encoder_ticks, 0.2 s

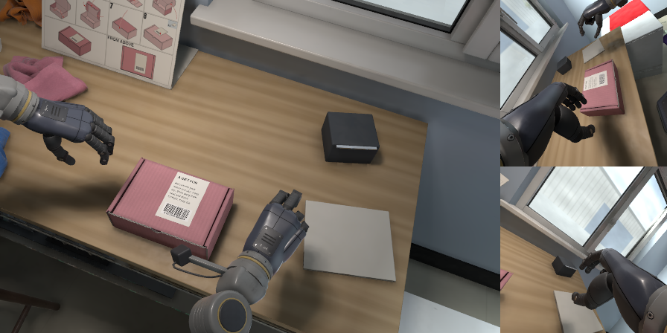R joints 83 39 -116 133 148 68 -116, 466 -195 176, 66 -10 -75, 74 -12 67, 50, tips 15 14 124, 24 79 125, 6 79 125, -10 40 66, -21 39 59. L joints 73 80 -82 110 102 -63 -29, 425 189 177, 4 -8 -100, -47 88 -9, 46, tips 15 -16 124, 21 -78 126, 4 -77 125, -12 -78 121, -27 -80 109. Torso joints 528. Base. Camera 122 -223 807, 55 16 -82, 38 -92 8
2994,2488,724,3565,3727,2825,727,50,15,14,124,24,79,125,6,79,125,-10,40,66,-21,39,59,2879,2959,1119,3302,3213,1326,1722,46,15,-16,124,21,-78,126,4,-77,125,-12,-78,121,-27,-80,109,528,0,0,2048

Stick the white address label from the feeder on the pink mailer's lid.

2991,2486,723,3570,3725,2832,724,50,15,14,124,24,79,125,6,79,125,-10,40,65,-21,39,59,2881,2959,1120,3303,3214,1324,1722,46,15,-16,124,21,-78,125,4,-77,125,-12,-78,121,-27,-80,109,528,0,0,2048
